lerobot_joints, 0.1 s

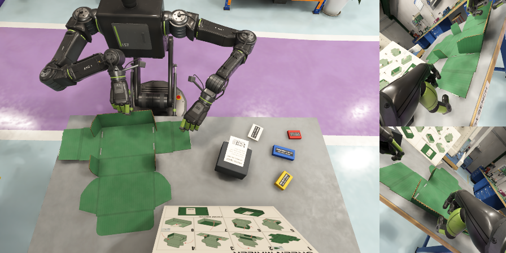R joints 80 17 -70 119 42 -104 78, 448 18 880, 15 4 -99, 98 14 15, 11, tips 17 28 106, 18 66 108, 6 43 75, -10 40 66, -22 39 60. L joints 77 76 -76 110 92 -42 -6, 499 277 837, 19 -15 -97, -77 59 -24, 29, tips 16 -16 107, 16 -77 108, 6 -43 74, -10 -40 66, -22 -39 60. Torso joints 250. Base. Camera 928 278 1657, -46 0 -89, -2 100 2
{"right_j1.pos": 79.8, "right_j2.pos": 17.4, "right_j3.pos": -70.0, "right_j4.pos": 118.9, "right_j5.pos": 41.8, "right_j6.pos": -103.7, "right_j7.pos": 77.5, "right_grip.pos": 12, "right_thumb_x.pos": 17.4, "right_thumb_y.pos": 28.3, "right_thumb_z.pos": 106.3, "right_index_x.pos": 17.8, "right_index_y.pos": 65.6, "right_index_z.pos": 107.9, "right_middle_x.pos": 6.2, "right_middle_y.pos": 43.5, "right_middle_z.pos": 74.5, "right_ring_x.pos": -9.9, "right_ring_y.pos": 40.4, "right_ring_z.pos": 66.5, "right_little_x.pos": -21.6, "right_little_y.pos": 39.3, "right_little_z.pos": 59.6, "left_j1.pos": 76.6, "left_j2.pos": 75.9, "left_j3.pos": -75.5, "left_j4.pos": 109.9, "left_j5.pos": 91.7, "left_j6.pos": -41.6, "left_j7.pos": -5.6, "left_grip.pos": 30, "left_thumb_x.pos": 16.1, "left_thumb_y.pos": -16.4, "left_thumb_z.pos": 106.7, "left_index_x.pos": 16.2, "left_index_y.pos": -77.5, "left_index_z.pos": 107.7, "left_middle_x.pos": 6.2, "left_middle_y.pos": -43.5, "left_middle_z.pos": 74.2, "left_ring_x.pos": -9.8, "left_ring_y.pos": -39.9, "left_ring_z.pos": 66.0, "left_little_x.pos": -21.6, "left_little_y.pos": -39.2, "left_little_z.pos": 59.6, "t1.pos": 249.7, "forward.pos": 0.0, "left.pos": 0.0, "turn_left.pos": 0.0}

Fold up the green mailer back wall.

{"right_j1.pos": 77.4, "right_j2.pos": 18.2, "right_j3.pos": -71.9, "right_j4.pos": 118.7, "right_j5.pos": 38.9, "right_j6.pos": -101.6, "right_j7.pos": 77.6, "right_grip.pos": 12, "right_thumb_x.pos": 17.4, "right_thumb_y.pos": 28.2, "right_thumb_z.pos": 106.4, "right_index_x.pos": 17.9, "right_index_y.pos": 66.3, "right_index_z.pos": 107.3, "right_middle_x.pos": 6.2, "right_middle_y.pos": 43.5, "right_middle_z.pos": 74.7, "right_ring_x.pos": -9.9, "right_ring_y.pos": 40.4, "right_ring_z.pos": 66.6, "right_little_x.pos": -20.5, "right_little_y.pos": 39.3, "right_little_z.pos": 59.2, "left_j1.pos": 74.1, "left_j2.pos": 75.5, "left_j3.pos": -76.5, "left_j4.pos": 109.5, "left_j5.pos": 90.1, "left_j6.pos": -38.6, "left_j7.pos": -5.9, "left_grip.pos": 30, "left_thumb_x.pos": 16.2, "left_thumb_y.pos": -16.1, "left_thumb_z.pos": 106.5, "left_index_x.pos": 16.2, "left_index_y.pos": -77.8, "left_index_z.pos": 107.5, "left_middle_x.pos": 6.4, "left_middle_y.pos": -43.5, "left_middle_z.pos": 74.7, "left_ring_x.pos": -9.9, "left_ring_y.pos": -40.0, "left_ring_z.pos": 66.7, "left_little_x.pos": -21.2, "left_little_y.pos": -38.6, "left_little_z.pos": 59.1, "t1.pos": 249.6, "forward.pos": 0.1, "left.pos": -0.1, "turn_left.pos": 0.0}
